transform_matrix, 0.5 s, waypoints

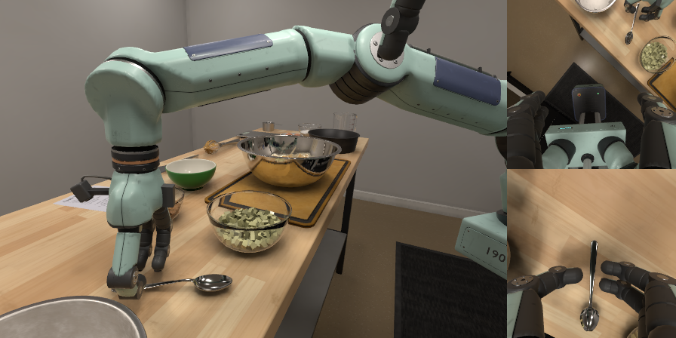R 808 -291 25, 5 1 -100, -28 -96 -3, 26, tips 0 -25 158, 15 23 161, -15 23 161. L 529 -60 360, 0 0 -100, 0 -100 0, 152, tips 0 92 177, 15 -91 178, -15 -91 178. Camera 764 101 320, -30 -90 -31, -95 32 1
right matrix: 0.958 -0.283 0.048 0.808 -0.284 -0.959 0.014 -0.291 0.042 -0.027 -0.999 0.025; gripper: 0.026; thumb: 0.000 -0.025 0.158; index: 0.015 0.023 0.161; middle: -0.015 0.023 0.161
left matrix: 1.000 0.001 0.000 0.529 0.001 -1.000 -0.002 -0.060 0.000 0.002 -1.000 0.360; gripper: 0.152; thumb: 0.000 0.092 0.177; index: 0.015 -0.091 0.178; middle: -0.015 -0.091 0.178

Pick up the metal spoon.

right matrix: 0.958 -0.283 0.049 0.808 -0.284 -0.959 0.015 -0.292 0.043 -0.028 -0.999 0.000; gripper: 0.025; thumb: 0.000 -0.025 0.159; index: 0.015 0.023 0.160; middle: -0.015 0.023 0.160
left matrix: 1.000 0.001 -0.001 0.528 0.001 -1.000 -0.002 -0.060 -0.001 0.002 -1.000 0.360
